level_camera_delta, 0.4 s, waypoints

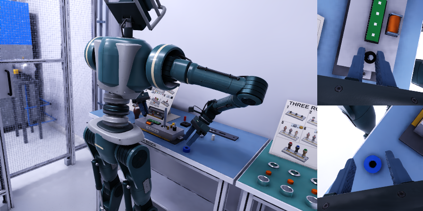R 180 480 985, -54 84 -9, -17 -1 99, 52. L -45 458 1275, 37 88 -31, -63 -1 -77, 19. Base. Camera 540, 2 30 95, 100 -8 0

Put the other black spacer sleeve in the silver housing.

R500500500 L500516500500500500482
